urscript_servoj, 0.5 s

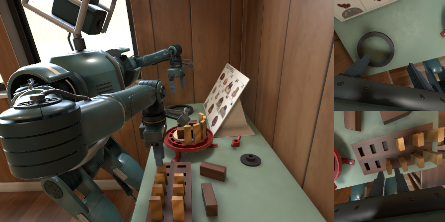R joints 98 45 -100 133 -89 83 -101, 314 -140 128, 0 0 -100, 14 -99 0, 26. L joints 116 110 -103 128 -89 103 -1, 258 450 169, 1 -1 -100, -35 -94 1, 91. Torso joints 330. Base. Camera 487 -607 480, -26 89 -38, 97 24 -10
servoj([1.7079, 0.7938, -1.7498, 2.3292, -1.5613, 1.4475, -1.7593]) # right
rq_move(195) # right
servoj([2.0173, 1.9168, -1.7948, 2.2281, -1.5609, 1.8041, -0.0261]) # left
rq_move(43) # left
set_torso([0.330])
set_base([0.000, 0.000, 0.0000])

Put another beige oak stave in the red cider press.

servoj([1.6853, 0.7877, -1.7664, 2.3249, -1.5951, 1.4367, -1.7548]) # right
